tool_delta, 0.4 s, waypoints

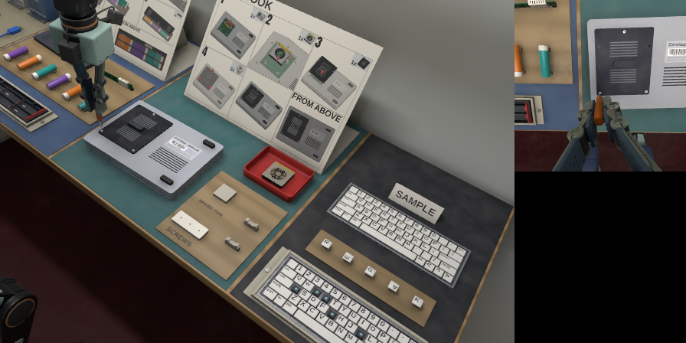R -284 627 754, -1 100 -1, 94 1 -35, 11. Base. Camera 739, 7 73 68, 100 -9 0

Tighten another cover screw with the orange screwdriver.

R501497504500501611495 B500500500
